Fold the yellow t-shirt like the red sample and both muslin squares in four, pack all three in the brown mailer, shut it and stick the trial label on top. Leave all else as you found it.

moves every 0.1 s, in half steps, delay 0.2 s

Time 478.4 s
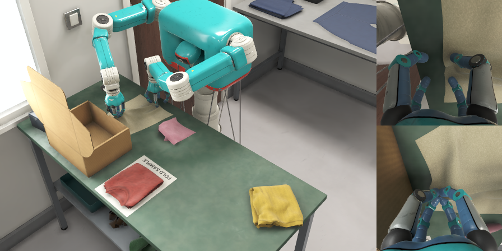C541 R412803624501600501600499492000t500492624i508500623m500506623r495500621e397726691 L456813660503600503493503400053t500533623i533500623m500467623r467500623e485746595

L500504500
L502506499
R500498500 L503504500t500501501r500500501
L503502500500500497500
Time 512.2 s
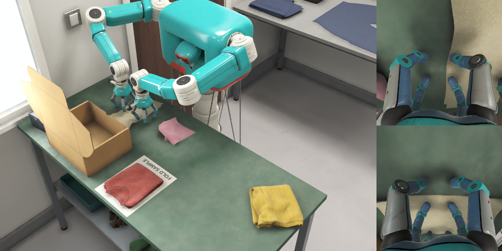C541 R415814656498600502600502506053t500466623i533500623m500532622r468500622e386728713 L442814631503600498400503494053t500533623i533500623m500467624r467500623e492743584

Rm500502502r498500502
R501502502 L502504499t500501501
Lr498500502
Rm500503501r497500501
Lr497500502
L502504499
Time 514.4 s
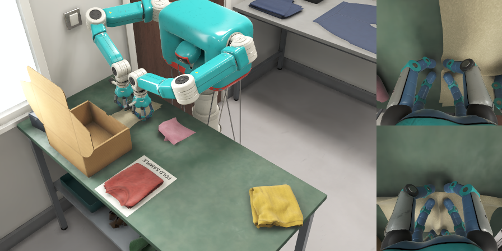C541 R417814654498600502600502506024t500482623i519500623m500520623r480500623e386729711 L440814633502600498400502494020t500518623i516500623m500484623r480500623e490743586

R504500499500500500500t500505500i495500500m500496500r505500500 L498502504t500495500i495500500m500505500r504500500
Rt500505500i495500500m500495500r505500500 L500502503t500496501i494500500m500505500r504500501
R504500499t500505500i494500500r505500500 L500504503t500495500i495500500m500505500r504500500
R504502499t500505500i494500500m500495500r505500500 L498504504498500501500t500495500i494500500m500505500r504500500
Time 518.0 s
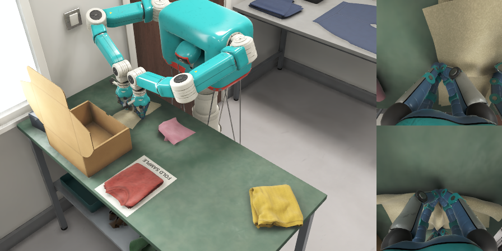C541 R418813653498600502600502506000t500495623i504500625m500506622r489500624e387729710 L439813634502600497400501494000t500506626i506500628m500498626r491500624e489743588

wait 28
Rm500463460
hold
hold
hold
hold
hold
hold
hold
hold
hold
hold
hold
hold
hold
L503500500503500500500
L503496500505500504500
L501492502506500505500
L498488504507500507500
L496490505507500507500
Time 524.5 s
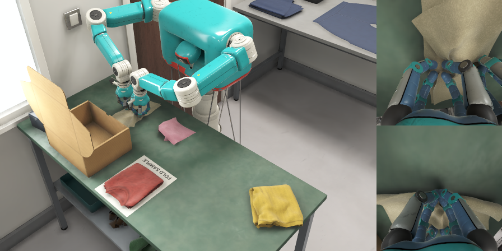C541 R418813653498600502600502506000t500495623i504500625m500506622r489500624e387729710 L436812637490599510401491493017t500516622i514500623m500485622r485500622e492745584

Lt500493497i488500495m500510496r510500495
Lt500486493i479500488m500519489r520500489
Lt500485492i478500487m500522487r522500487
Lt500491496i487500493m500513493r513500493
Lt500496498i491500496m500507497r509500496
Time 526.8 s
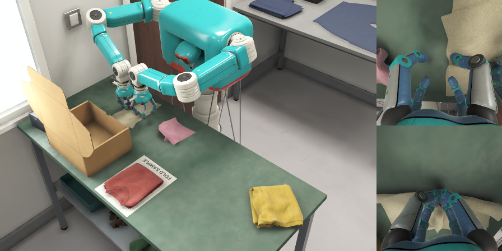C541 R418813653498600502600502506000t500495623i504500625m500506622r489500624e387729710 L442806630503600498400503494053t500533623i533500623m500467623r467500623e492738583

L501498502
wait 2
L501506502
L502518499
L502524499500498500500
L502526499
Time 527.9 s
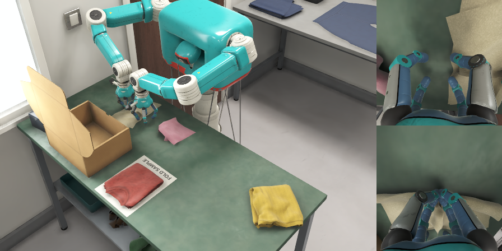C541 R418813653498600502600502506000t500495623i504500625m500506622r489500624e387729710 L443813629503600497400503492053t500533623i533500623m500467623r467500623e493742583

L502506499
hold
L503504500r499500501
L503502500
hold
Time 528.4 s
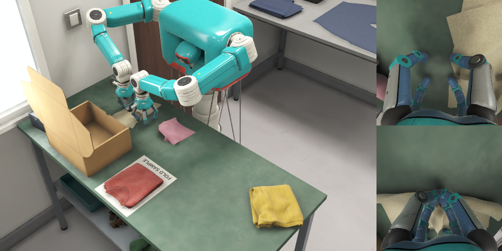C541 R418813653498600502600502506000t500495623i504500625m500506622r489500624e387729710 L443814629503600498400502492052t500533623i533500623m500467623r468500623e493743583

hold
Lr498500501
hold
Lt500501501
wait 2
L501504502t500495500i495500500m500506500r504500501
L500504503r505500500
L498504504t500495500i495500500
L495504503t500495500i495500500m500506500r505500500
L496504505t500495500i495500500m500506500r505500500
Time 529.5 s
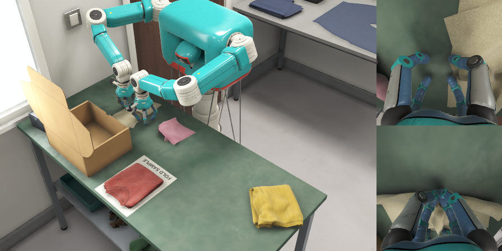C541 R418813653498600502600502506000t500495623i504500625m500506622r489500624e387729710 L442814629503600498400502492044t500529623i529500623m500471623r471500623e493743583

L496504505t500496500i495500500m500506500
L498502504500500500500t500496501i495500500m500506500r504500501
L498502504t500497501i495500500m500506500r503500501
L496504505t500496501i495500500m500506500r504500501
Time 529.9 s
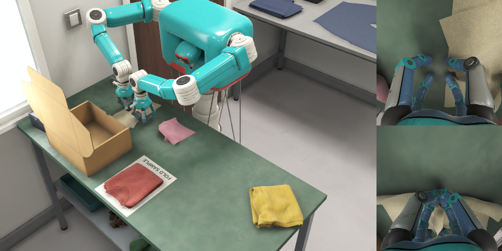C541 R418813653498600502600502506000t500495623i504500625m500506622r489500624e387729710 L441814630503600498400502492032t500523622i524500623m500477623r476500622e492743585

L496504505t500496500i495500500m500506500r504500500
L496504505t500496501i495500500m500506500r504500501
L496504505t500496501i495500500m500506500r504500501
L496504505t500496501i495500500m500506500r504500501
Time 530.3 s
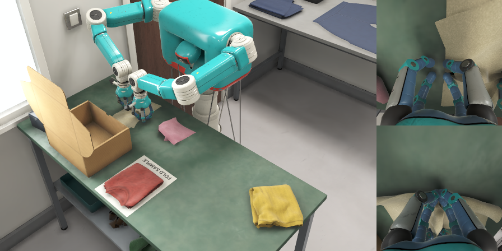C541 R418813653498600502600502506000t500495623i504500625m500506622r489500624e387729710 L440814631502600498400502492020t500517623i519500623m500484624r482500623e491743585

L497504507t500496500i495500499m500506499r505500500
L497504507t500496500i494500499m500506499r505500500
L496504505500500500500t500496500i495500500m500506500r504500500
L497502502i496500500r504500500
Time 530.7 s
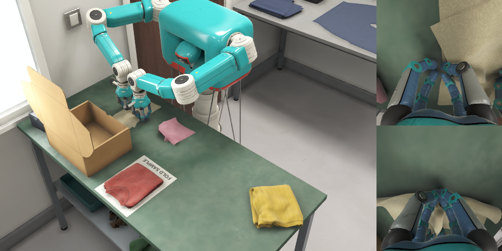C541 R418813653498600502600502506000t500495623i504500625m500506622r489500624e387729710 L439814632502600498400502492006t500510623i514500623m500490623r488500623e490743587

Lt500497501i496500500m500505500r504500500
L500504503t500496500i495500500m500507502r505500500
Lt500495500i494500500m500507501r506500500
L500506500t500500499i493500499m500507500r507500499
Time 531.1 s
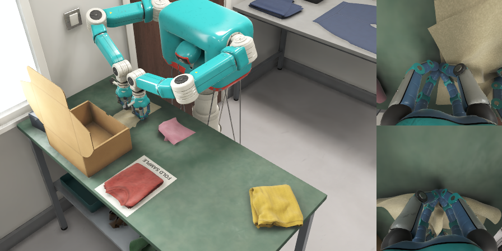C541 R418813653498600502600502506000t500495623i504500625m500506622r489500624e387729710 L439814632502600498400502492000t500508623i510500624m500494624r490500624e490743587

L500508500i490500500r510500500
L501506502i489500499
L502504499t500496498i488500498r506500496
Lt500483491i475500481m500524485r524500482
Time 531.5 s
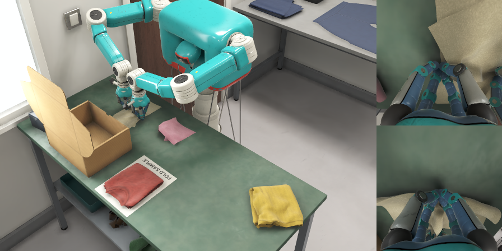C541 R418813653498600502600502506000t500495623i504500625m500506622r489500624e387729710 L438813633502600498400502492000t500510624i509500627m500498626r492500627e489743587

Lt500472480i462500461m500541465r538500462
Lt500468472i456500444m500548447r544500449
Li457500447m500546448
Li457500450m500546449r543500451
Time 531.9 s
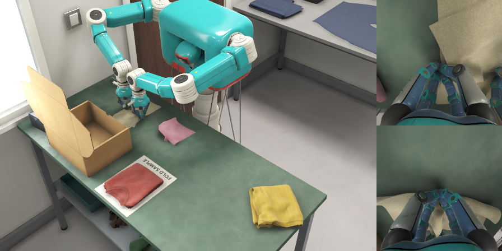C541 R418813653498600502600502506000t500495623i504500625m500506622r489500624e387729710 L439814633502600498400502492000t500505622i507500626m500500626r492500625e489743587

Lt500472475r542500452
hold
R501500502 L501502502m500547448
R501496502 L501498502
R501492502500500497500 L501492502
R501486502 L501484502501500502500
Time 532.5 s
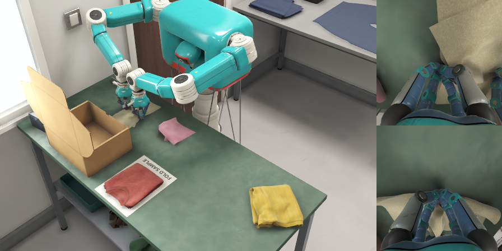C541 R418813653498600502600502506000t500496623i504500625m500506622r489500624e387729710 L438814632502600498400502492000t500504621i506500625m500499626r494500625e489743587

R500480500 L501478502
R502478499497500500500 L501478502501502502500
R502478499 L501478502
R500478500 L500476503501500502500
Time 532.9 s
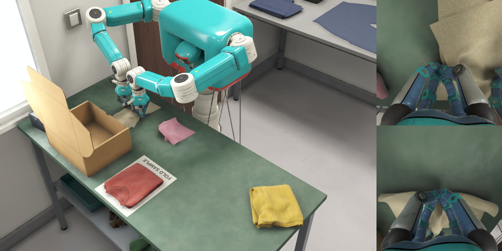C541 R418810653499600502600501507000t500496623i504500625m500506622r490500624e387727710 L438811633502600498400501492000t500504621i506500625m500499626r493500625e490742587

R500478500 L500476503501500502500
R501480502499500498500 L501480502
R501484502 L501484502503502500500
R502486499 L501486502
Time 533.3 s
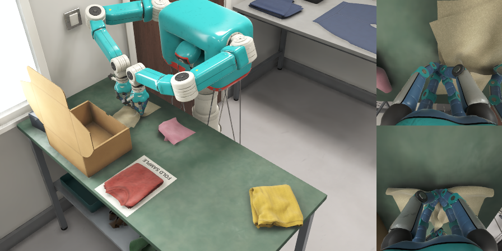C541 R418806653500600501600500506000t500496623i504500625m500506622r490500624e386725712 L438806633501600499400501493000t500504621i506500625m500499626r493500625e490739586

R502490499 L501488502
R501494502
hold
hold
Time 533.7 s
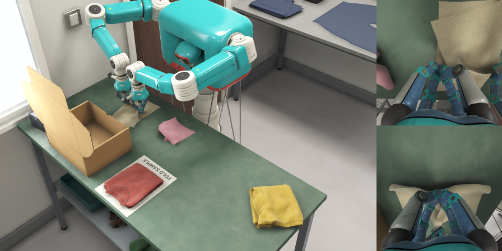C541 R418804653500600500600500506000t500496623i504500625m500506622r490500624e386724712 L438804633500600501400500494000t500504621i506500625m500499626r493500625e490738585

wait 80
Rr543500455
hold
Lt500473476i458500452m500546450r541500454
L503498498t500486487i471500471m500532471r529500472
L505498497t500511499i498500492m500509489r501500492
L507498495497498500500t500524502i524500498m500482497r476500499
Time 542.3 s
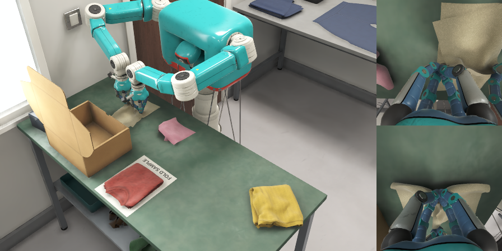C541 R418804653500600500600500506000t500496623i504500625m500506622r490500624e386724712 L438804633500600501400501494000t500504621i507500625m500499626r493500625e490738585

L507496495i525500499m500469500r475500500
L508496494t500521503m500468501
L510496493m500477501
L510498493499500498500
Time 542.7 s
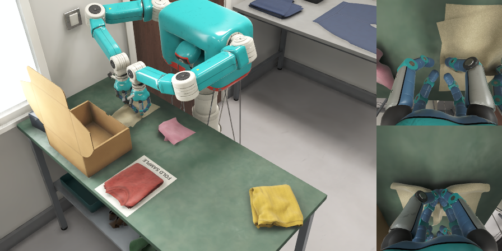C541 R418804653500600500600500506000t500496623i504500624m500506622r490500624e386724712 L439804632501600499400501493028t500525623i525500623m500483623r475500623e491738584

L510498493
L510498493499498498500i501500500r499500500
L510498493
L511496495497500500500
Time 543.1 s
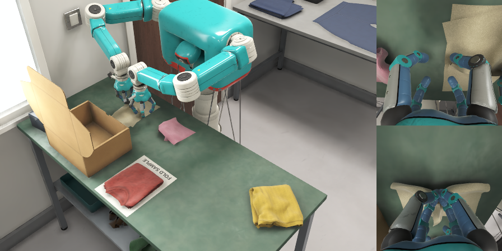C541 R418804653500600500600500506000t500496623i504500624m500506622r490500624e386724712 L441804630502600499400501492052t500533623i532500623m500467623r467500623e492738583

L511496495497500500500
L508496494
L507498495499500498500
L505498497
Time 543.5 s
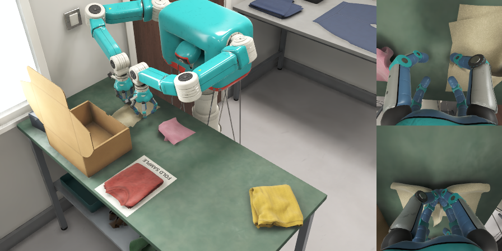C541 R418804653500600500600500506000t500496623i504500624m500506622r490500624e386724712 L443804628502600497400502492053t500533623i533500623m500467623r467500623e493737581

L505498497
hold
hold
hold
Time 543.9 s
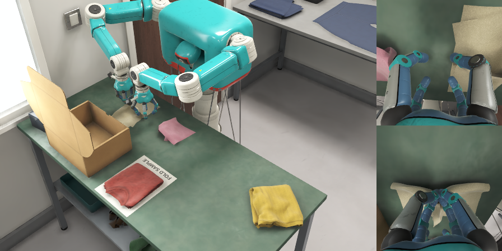C541 R418804653500600500600500506000t500496623i504500624m500506622r490500624e386724712 L444804627503600497400503492053t500533623i533500623m500467623r467500623e494737581

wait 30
L501496502500488500500
L503496500500478500500
L503498500498476501500
L503498500498474501500
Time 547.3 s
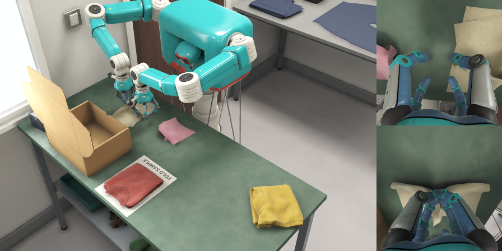C541 R418804653500600500600500506000t500496623i504500624m500506622r490500624e386724712 L444804627503600497401503486053t500533623i533500623m500467623r467500623e494737580

L504496499498470501500
L504496499500470500500
L503496500500470500500
L502498499498468501500
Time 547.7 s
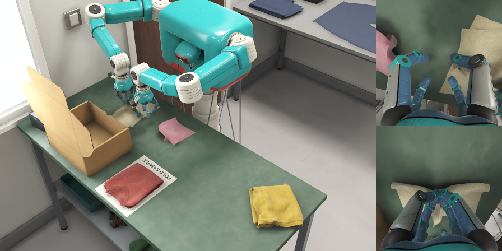C541 R418804653500600500600500506000t500496623i504500624m500506622r490500624e386724712 L445804627503600497406502466053t500533623i533500623m500467623r467500623e494737580

L502496499498466501500
L504496499498466501500
L504496499500464503500
L503498500500464503500
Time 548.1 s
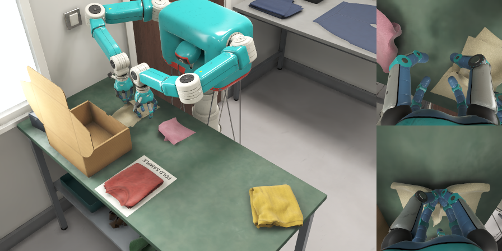C541 R418804653500600500600500506000t500496623i504500624m500506622r490500624e386724712 L445804627504600497417501444053t500533623i533500623m500467623r467500623e495738580

L502496499498464501500
L503496500500464500500
L504496499500464500500
L504498499498464501500
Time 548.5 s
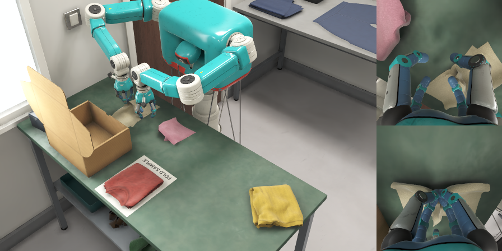C541 R418804653500600500600500506000t500496623i504500624m500506622r490500624e386724712 L445804626503600497436499423053t500533623i533500623m500467623r467500623e495738579

L504498499498464501500
L503496500498466501500
L502496499498468501500
L503498500498468501500
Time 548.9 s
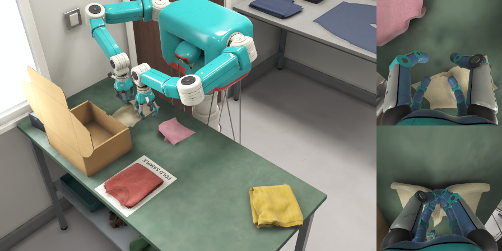C541 R418804653500600500600500506000t500496623i504500624m500506622r490500624e386724712 L446804626504600497460499409053t500533623i533500623m500467623r467500623e496739579

L504498499498468501500
L504496499501470502500
L502496499501470502500
L502496499498472501500
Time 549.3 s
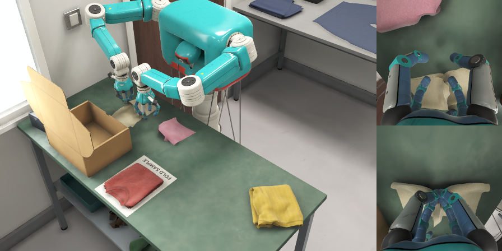C541 R418804653500600500600500506000t500496623i504500624m500506622r490500624e386724712 L446803626504600497483497402053t500533623i533500623m500467623r467500623e496740579

L503496500498474501500
L503498500500478500500
L503498500500488500500
L501498502500496500500
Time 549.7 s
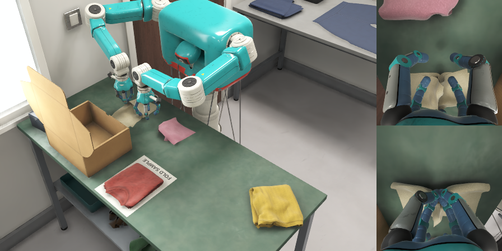C541 R418804653500600500600500506000t500496623i504500624m500506622r490500624e386724712 L446803625503600497504497400053t500533623i533500623m500467623r467500623e497740578

hold
hold
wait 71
L498500504
L495506506500502500500
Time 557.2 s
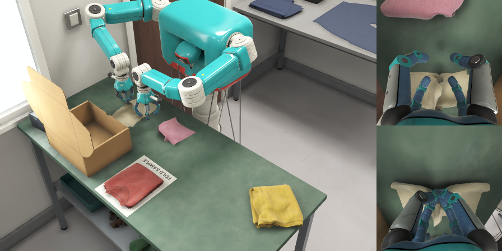C541 R418804653500600500600500506000t500496623i504500624m500506622r490500624e386724712 L446803625504600497507497400053t500533623i533500623m500467623r467500623e497741578

L491512511500504500500
L489516512498504501500
L488520514497504500500
L488524514499504498500
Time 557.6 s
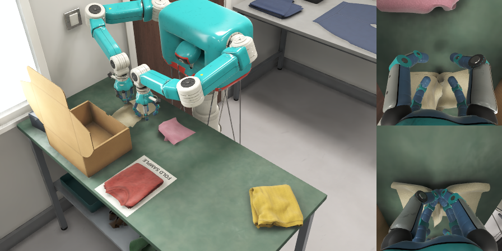C541 R418804653500600500600500506000t500496623i504500624m500506622r490500624e386724712 L445806627504600497505497400053t500533623i533500623m500467623r467500623e495742580

L489524512500502500500
L491524511
L492520510
L495516506
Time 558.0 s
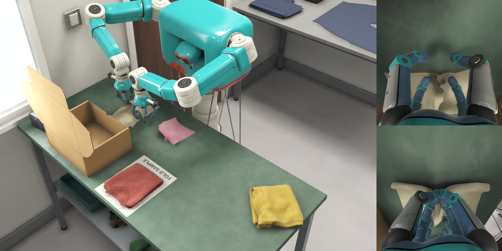C541 R418804653500600500600500506000t500496623i504500624m500506622r490500624e386724712 L442811629504600496503496400053t500533623i533500623m500467623r467500623e493745584

L498512504
hold
L501506502m500498501
R500498500 L503504500r497500501
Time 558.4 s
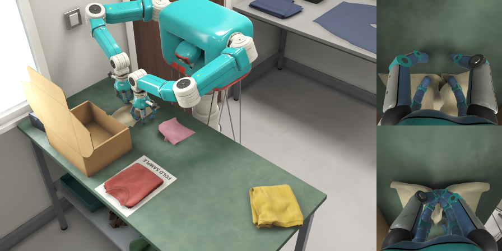C541 R418804653500600500600500506000t500496623i504500624m500506622r490500624e386724712 L441814631503600496503496400051t500533623i533500623m500468622r469500623e492747586

L503502500m500497501
hold
L503500500m500496501r496500501
hold
Lr496500501
Lr496500501
Lm500496501
Lm500496502r496500501
Lt500503500i503500500m500493501r493500501
L502502499t500511500i511500500m500484501r484500500
L500502497500502500500t500519500i519500500m500472499r473500499
L502502496t500518500i519500500m500468498r470500497
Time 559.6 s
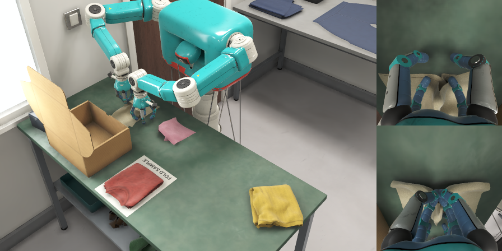C541 R418804653500600500600500506000t500496623i504500624m500506622r490500624e386724712 L441814630503600496503496400053t500534623i533500623m500467623r466500623e492747585

L502502496499502498500m500471497r474500497
L502500496m500479496r486500497
L502500496m500489497r504500501
L501498494500502500500m500501500r511500502
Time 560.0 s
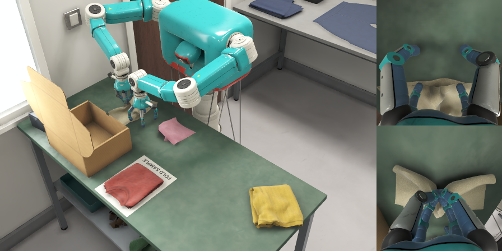C541 R418804653500600500600500506000t500496623i504500624m500506622r490500624e386724712 L441814630503600497502497400100t500553623i552500623m500439622r438500622e492747585

L501498494m500512503r512500502
L503502493m500515503r510500502
L503502493m500512502r509500501
L503502493m500509501r509500501
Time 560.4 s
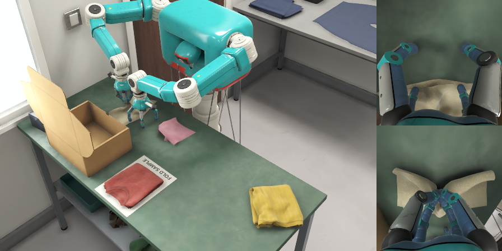C541 R418804653500600500600500506000t500496623i504500624m500506622r490500624e386724712 L440814628503600497501497400108t500554623i554500623m500433621r440500622e493747584

L503502493499502498500m500507501r508500501
L503502493m500506501
L503502493m500506501
L503502493
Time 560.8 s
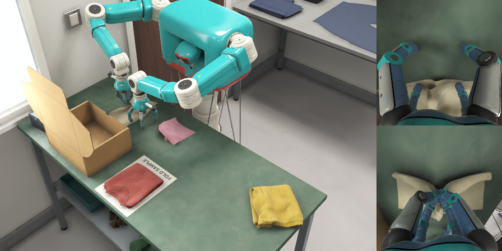C541 R418804653500600500600500506000t500496623i504500624m500506622r490500624e386724712 L440814627503600497500497400098t500554623i554500623m500443622r446500623e493746584

L503502493499500498500m500505501
Lr502500501
L500502497499500498500r501500501
Lr500500501
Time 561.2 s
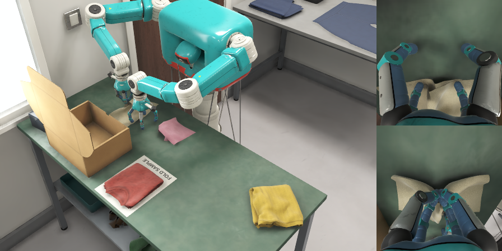C541 R418804653500600500600500506000t500496623i504500624m500506622r490500624e386724712 L440814626503600497499497400095t500554623i554500623m500446623r448500623e494746583

Lr499500501
Lm500501500r498500500
Lr497500500
Lm500500501
L504496499m500499500r496500500
L506488498499498498500r496500500
